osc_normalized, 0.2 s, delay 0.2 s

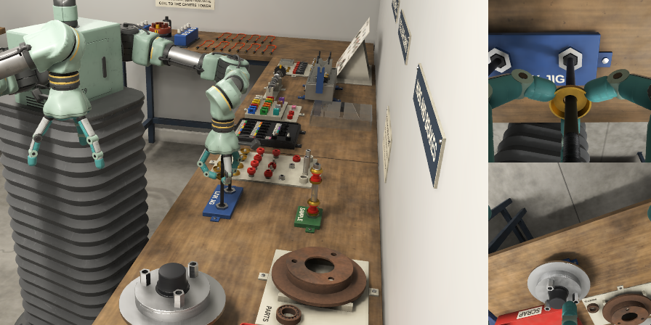R 383 -369 283, 1 0 -100, 55 84 0, 142, tips 0 -82 147, 71 41 147, -71 41 147. L 518 37 91, 0 0 -100, 74 -68 0, 28, tips 0 23 131, 19 -10 131, -19 -10 131. Base. Camera 1246 -1190 776, -43 81 -40, 87 49 3

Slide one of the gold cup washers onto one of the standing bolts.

[0.000, 0.000, 0.000, 0.000, 0.000, 0.000, -1.00, 0.000, 0.000, 0.000, 0.000, 0.000, 0.000, 0.000, 0.000, 0.000, 0.000, 0.000, 0.000, 0.000, 0.000, 0.000, 0.82, 0.000, 0.020, 0.005, 0.025, -0.005, 0.014, -0.027, -0.009, 0.018, 0.000, 0.000, 0.000]
